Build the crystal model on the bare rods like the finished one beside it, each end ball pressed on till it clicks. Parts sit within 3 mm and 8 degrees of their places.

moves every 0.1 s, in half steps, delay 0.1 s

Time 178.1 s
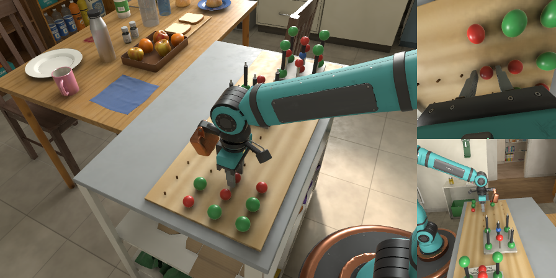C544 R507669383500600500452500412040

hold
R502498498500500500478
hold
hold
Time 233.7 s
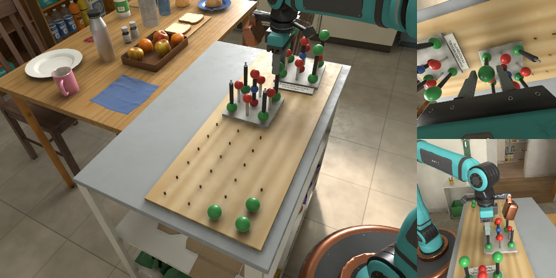C544 R546637465500600500452500412044

hold
R500496498
R500486498
R500474498
R500462496
R500458496
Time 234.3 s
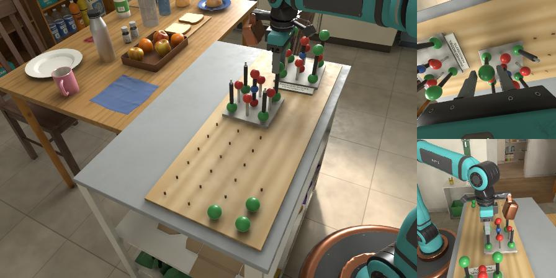C544 R545635465500600500452500412044

R500462496
R502472498
hold
hold
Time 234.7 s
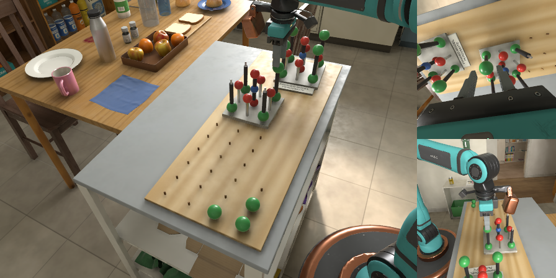C544 R545630464500600500452500412044

hold
R500496498500500500460
R500496498500500500460
R500496498500500500462
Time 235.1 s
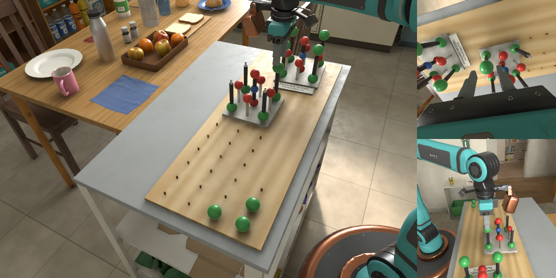C544 R545629465500600500452500412027

hold
R502500496
R502508496
R502516496
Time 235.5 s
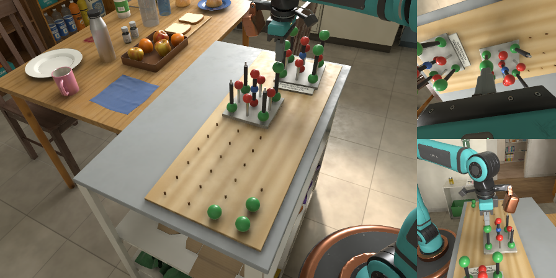C544 R545629465500600500452500412000

R500524498
R500528498
R500530498
R500536498
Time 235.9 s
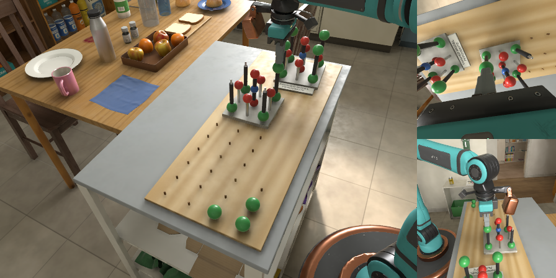C544 R546631464500600500452500412000

hold
hold
hold
R500518498
R500500496
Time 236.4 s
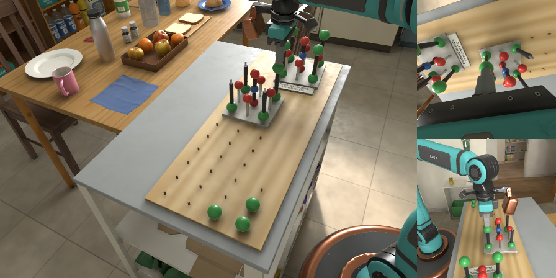C544 R546631464500600501452501412000

R497478488
R493458470500500500540
R485448437500500500540
R477450403500500500534
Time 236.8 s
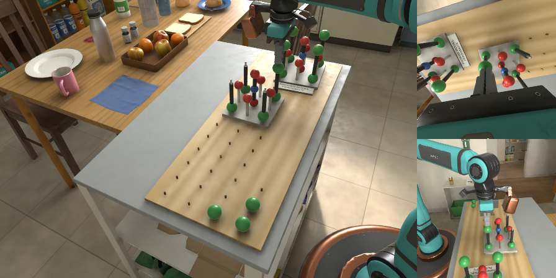C544 R545628462500600500452500412023

R470466379
R468480369
R466490365
R466496363500500502500
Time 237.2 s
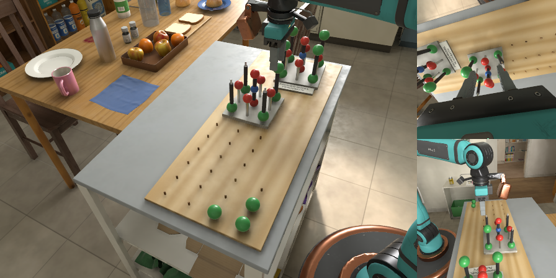C544 R539623443501600500452500412046

R466500361
R466504361
R466508361
R466510363
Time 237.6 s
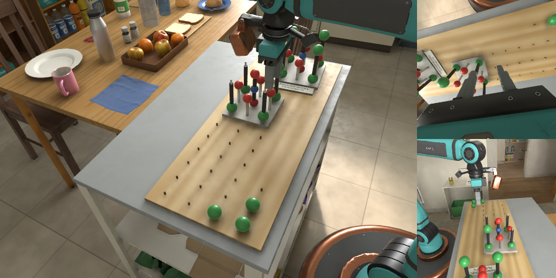C544 R533623421500600501452501412046

R466516363
R466520365
R466526365
R466532367
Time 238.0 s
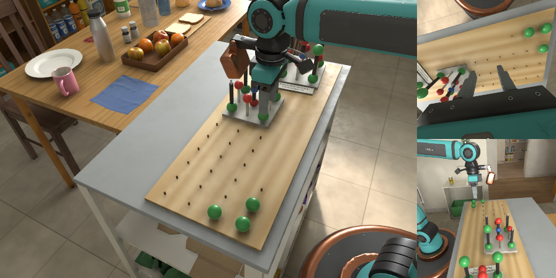C544 R527626399500600501452501412046

R466542369
R466552373
R470566381
R473580391
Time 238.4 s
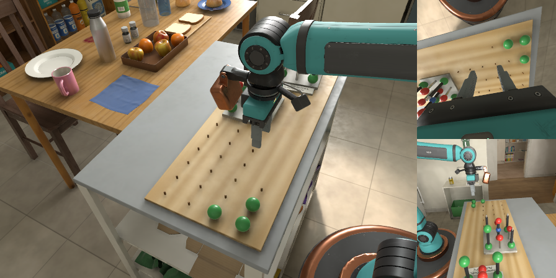C544 R521634378500600501452501412046

R478592411
R483598431
R488594455
R495582472
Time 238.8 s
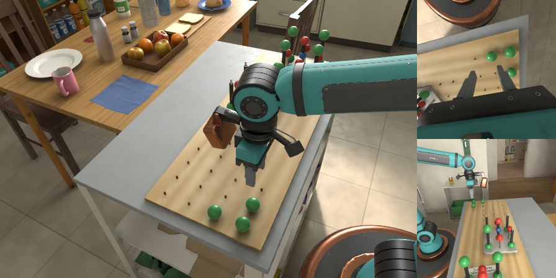C544 R517649363500600501452501412046

R497560486
R500540494
R500520498
hold
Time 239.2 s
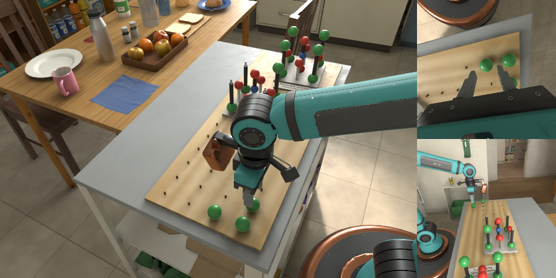C544 R516659361500600500452500412046

R502502500
hold
hold
hold
hold
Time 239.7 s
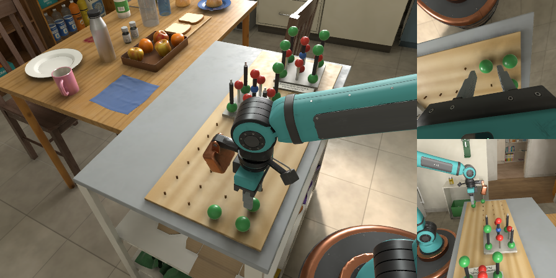C544 R516660361500600500452500412046

hold
R502498500
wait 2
R502510500
R502524500
R502538500
R502542500
R502536500
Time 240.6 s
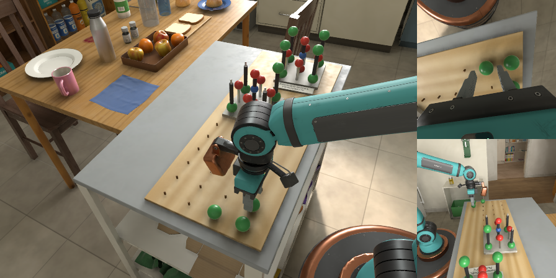C544 R516664361500600500452500412046

R502528500
hold
hold
hold
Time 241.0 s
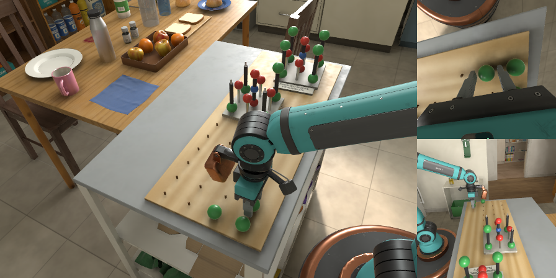C544 R516669361500600500452500412046

R502498500500500500478
hold
hold
hold
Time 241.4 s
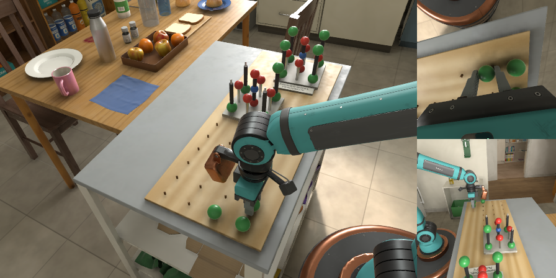C544 R516669361500600500452500412034

R502496498
R502482498
R502460500
R500430506
R501404514
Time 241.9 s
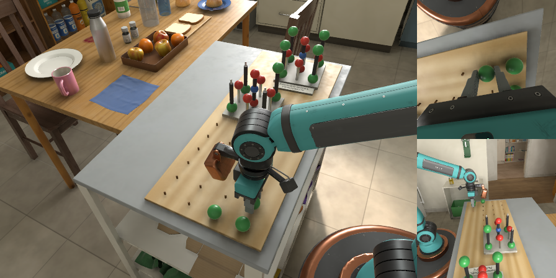C544 R516664361500600500452500412034

R502390536
R505384558
R504394584
R505406602
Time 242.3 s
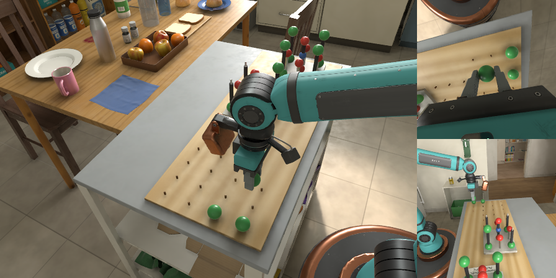C544 R516646369499600500452499412034

R505424618
R506438626
R506450634
R506460638
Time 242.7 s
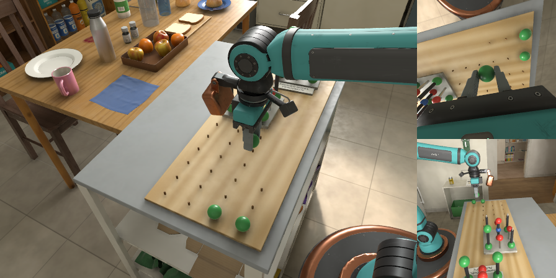C544 R517634389500600499452499412034

R506466640
R507474642
R507480642
R505484644
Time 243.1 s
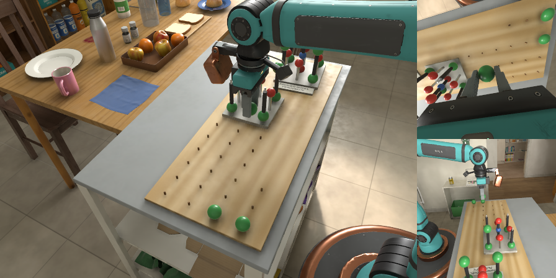C544 R518629413500600499452499412034

R505488644
R505490644
R507494644
R507496644
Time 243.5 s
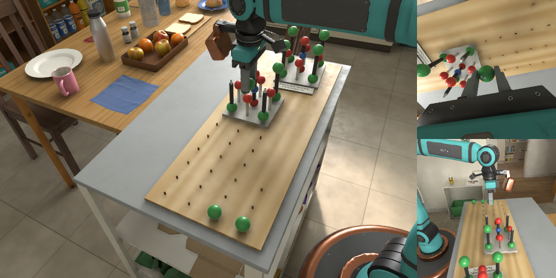C544 R519627436500600499452499412034

R505500642
R505502642
R504504636
R504506628
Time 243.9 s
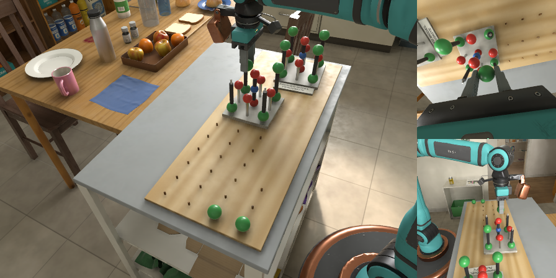C544 R521628460500600499452499412034

R505510608
R504514586
R503516556
R501518530
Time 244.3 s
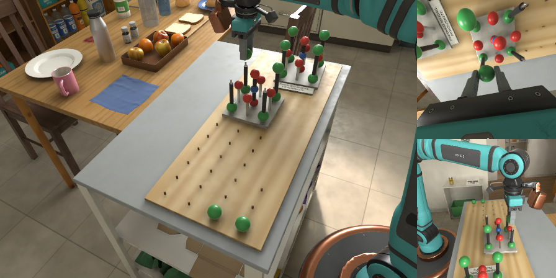C544 R521630476500600500452500412034

hold
hold
hold
hold
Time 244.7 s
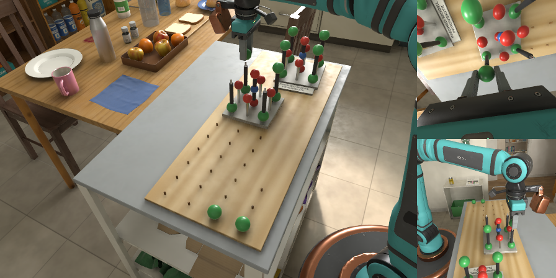C544 R521632478500600500452500412034

hold
hold
R500498496
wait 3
R502508496
R502518496
R502526498
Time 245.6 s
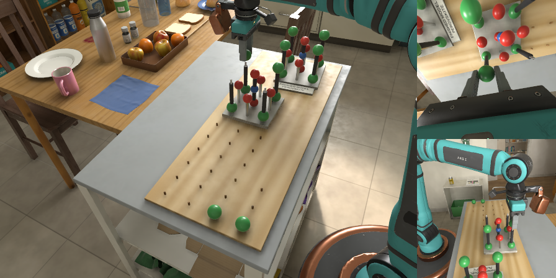C544 R521633478500600500452500412034

R500524498
R500516498
hold
hold
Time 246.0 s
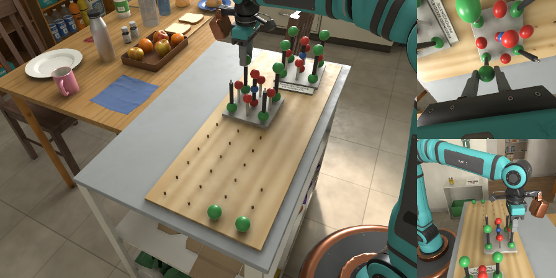C544 R521637478500600500452500412034

hold
R502498498500500500510
hold
hold
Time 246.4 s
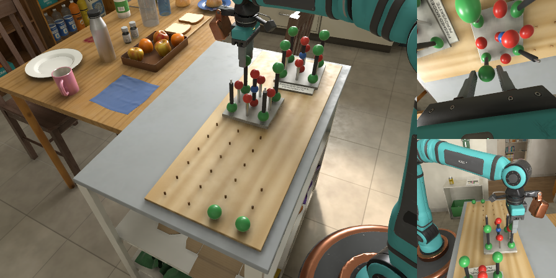C544 R521637478500600500452500412044

hold
R500494498
R500486498
R500474496
R500464496
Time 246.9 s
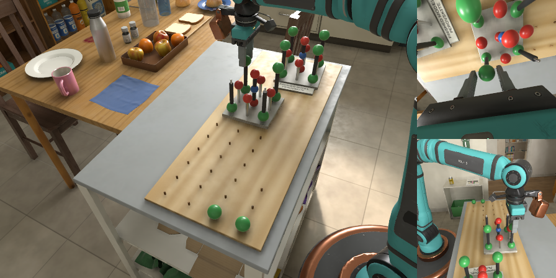C544 R521636478500600500452500412044

R502458496
R502464498
R502472498
R500482498
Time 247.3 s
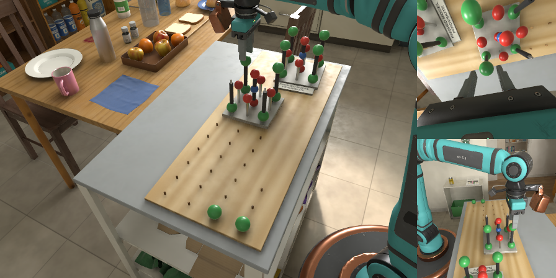C544 R521630478500600500452500412044

hold
hold
R502498498500500500460
R502498498500500500460
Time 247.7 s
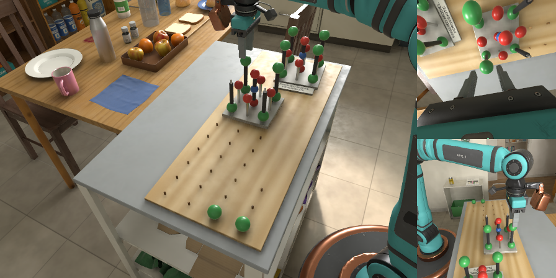C544 R521629478500600500452500412040

R502498498500500500460
hold
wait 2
R500498496
R500506496
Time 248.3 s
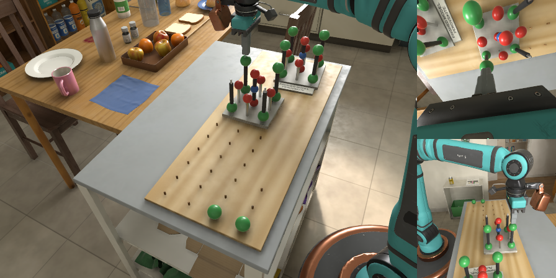C544 R521629478500600500452500412000

R500516496
R502524498
R502528498
R500530498
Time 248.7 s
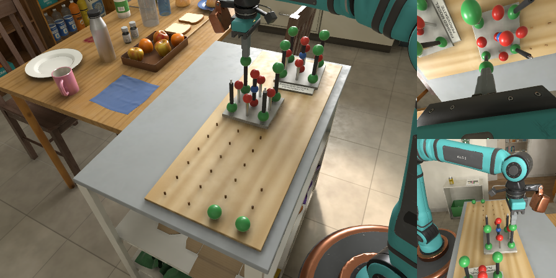C544 R521631478500600500452500412000

R500536498
hold
hold
hold
R500518498
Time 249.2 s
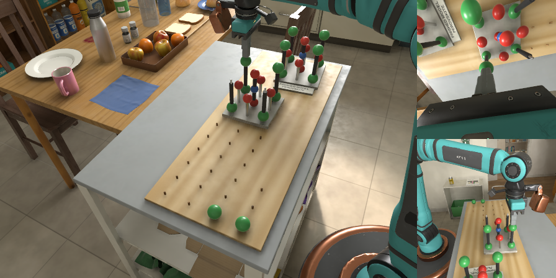C544 R521631478500600501452501412000

R500500496
R497478486
R495458468500500500540
R487446433500500500540
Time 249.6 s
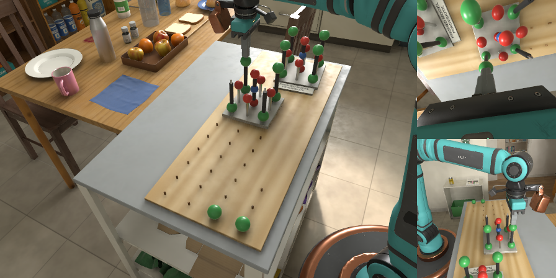C544 R521630476500600500452500412006

R481450399500500500540
R474466375
R472480365
R471490359
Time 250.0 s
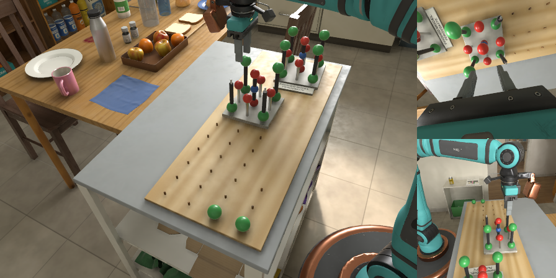C544 R517623458501600500452500412046

R471494357
R471498357500500502500
R469500357
R469504357
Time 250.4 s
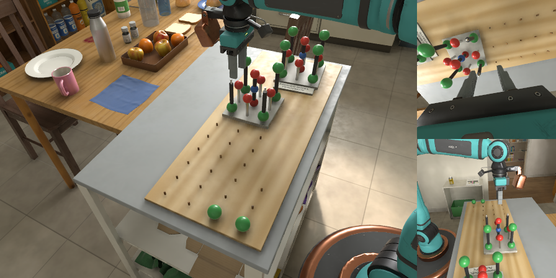C544 R511623435500600501452501412046

R469506357
R469508359
R471512359
R471516359
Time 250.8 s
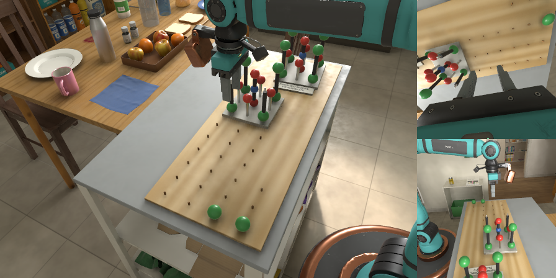C544 R505625412500600501452501412046

R471520359
R472524361
R470530363
R470538365
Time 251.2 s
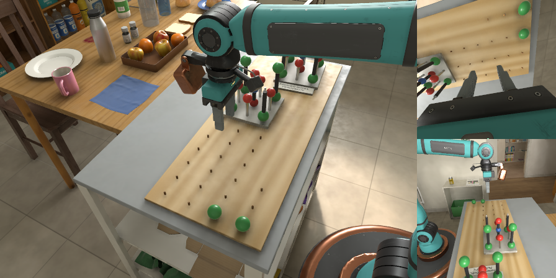C544 R500629389500600501452501412046

R472550367
R474562373
R477574383
R479588401
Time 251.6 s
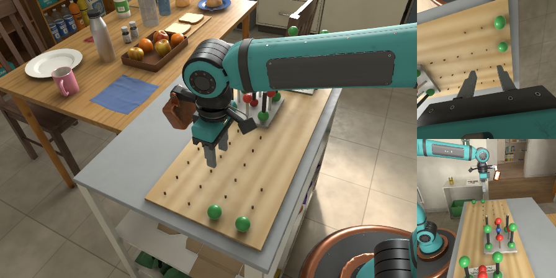C544 R495638368500600501452501412046

R482596421
R488592447
R495582468
R497562484
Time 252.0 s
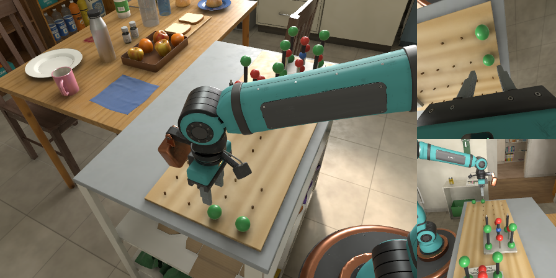C544 R492654357500600501452501412046

R500542494
R502522498
hold
R502502500
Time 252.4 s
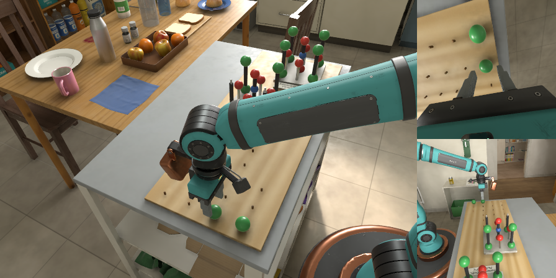C544 R492660357500600500452500412046

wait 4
R502498502
hold
hold
hold
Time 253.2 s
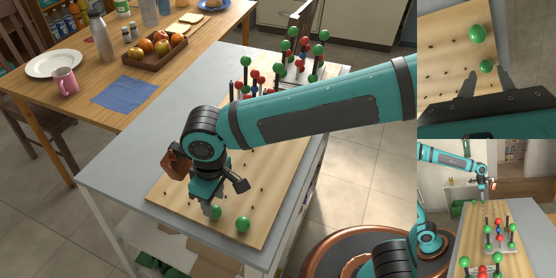C544 R492660357500600500452500412046

R504510500
R504524500
R504536500
R502542500
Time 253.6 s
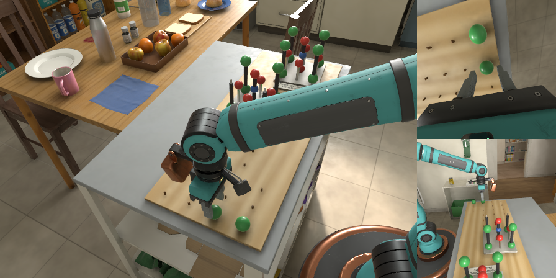C544 R492663357500600500452500412046

R502536500
R502528500
hold
hold
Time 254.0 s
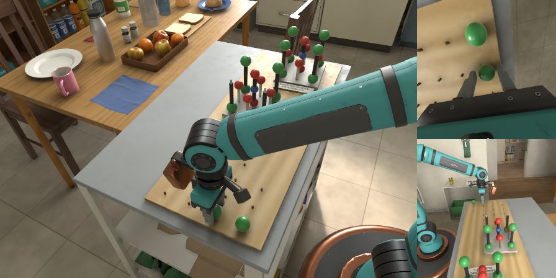C544 R493669357500600500452500412046

R500500500
R500498500500500500478
hold
hold
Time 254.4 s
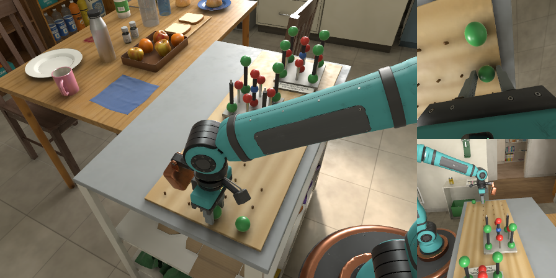C544 R492669357500600500452500412034

hold
R502494500
R502480500
R502460500
R504430506
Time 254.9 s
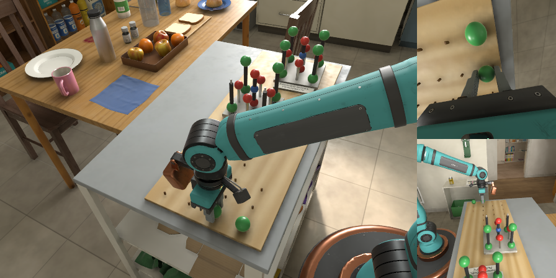C544 R492666357500600500452500412034

R509404514
R517388531
R526382553
R538392576
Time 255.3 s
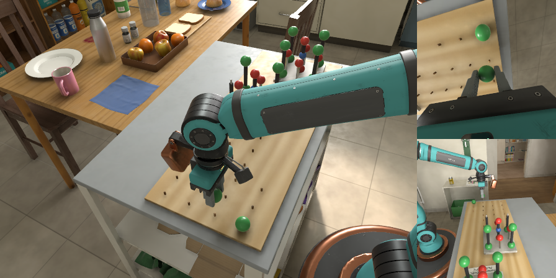C544 R494650361500600500452500412034

R544406594
R551426608
R555440618
R558454623
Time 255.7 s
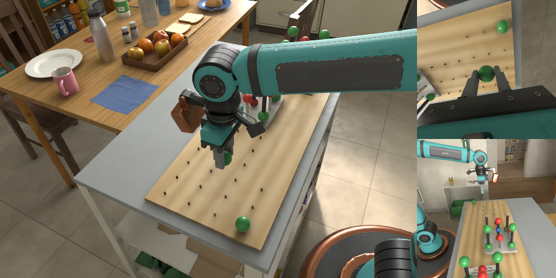C544 R502636378500600499452499412034

R560464627
R562474629
R562480631
R562486631
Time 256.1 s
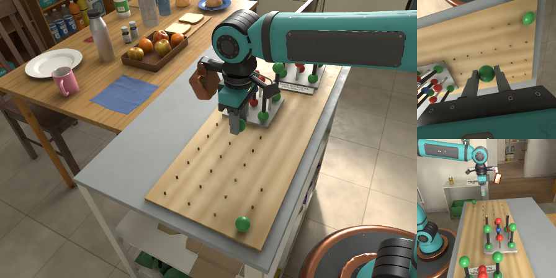C544 R512631399499600499452499412034

R562490631
R562494631
R562498629
R560500623
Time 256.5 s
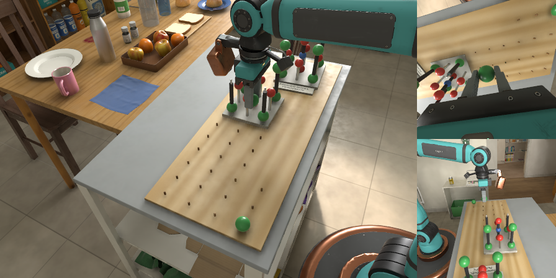C544 R523630420499600499452499412034

R553502614
R544504594
R535504574
R524508547
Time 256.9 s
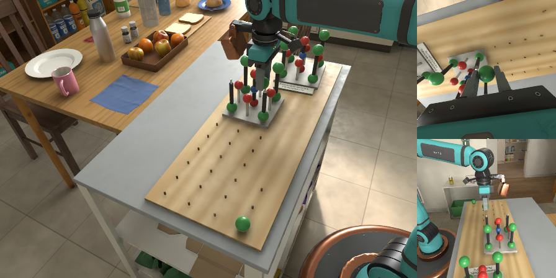C544 R531630437500600500452499412034

R513510525
R506508510
hold
hold
